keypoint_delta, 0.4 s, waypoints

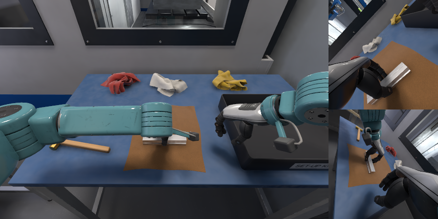R 183 355 268, 0 100 0, -64 0 77, 26, tips 15 26 124, 21 67 126, 4 67 125. L 1 429 322, 0 100 0, -2 0 -100, 29, tips 15 -25 125, 21 -69 125, 4 -68 125. Base. Head 0 43. Camera 458, 0 68 73, 100 0 0

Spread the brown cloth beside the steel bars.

R492502496503501497497500504t500500500i500500500m500501500 L489472491494500504501500495t500501500i500501500m500500500 B500500500 E500500
